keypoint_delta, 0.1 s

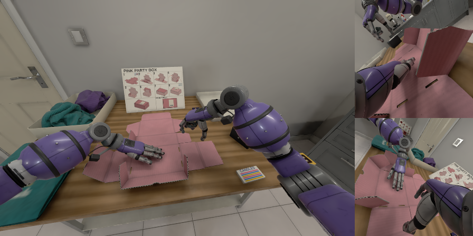R 61 344 359, -5 100 2, -90 -5 43, 48, tips 15 3 124, 15 87 122, 6 44 75, -10 40 66. L -171 482 323, 6 100 4, -99 7 -15, 30, tips 56 -104 74, 27 -144 97, 4 -155 100, -17 -144 98. Base. Camera 463, 0 59 81, 100 0 0

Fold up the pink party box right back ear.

R500513524487500512512501492t500512485i501489485m500500500r500500500 L506517501492496493462506488t500500500i499502501m499531524r500499497
